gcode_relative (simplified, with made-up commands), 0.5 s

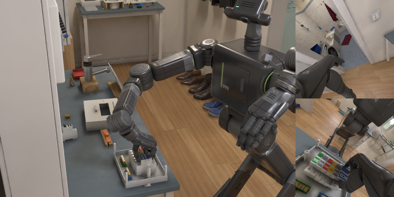R 441 -66 80, -1 -1 -100, -97 25 1, 25, tips 15 19 124, 15 73 125, 6 45 63, -10 42 56, -22 41 51. L 410 445 446, 0 0 -100, -100 0 0, 96, tips 15 12 123, 21 -106 124, 4 -106 125, -13 -107 122, -28 -104 102. Base. Camera 1104 1034 991, -47 -76 -45, -86 52 1

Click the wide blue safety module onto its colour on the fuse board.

T1 G91 G1 X0.7 Y0.4 Z-15.4 A0.0 B0.0 C0.0 S10.3
